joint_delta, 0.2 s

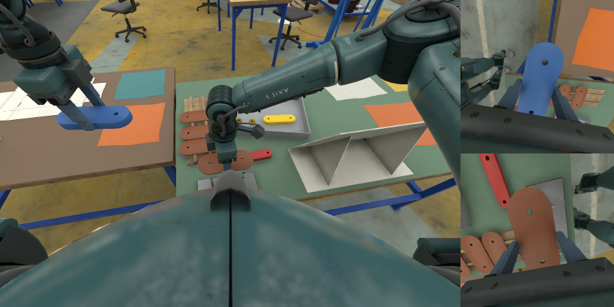R joints 98 8 -116 99 -86 64 -12, 389 17 975, 1 0 -100, -98 -18 -1, 71. L joints 121 67 -110 115 -76 92 -41, 394 304 1151, 1 0 -100, 100 4 1, 55. Torso joints 503. Base. Head 0 55. Camera 102 0 1419, 57 0 -82, 0 -100 0

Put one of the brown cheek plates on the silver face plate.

R506501496534487497534490 L501500500500500501500490 B500500500 E500500
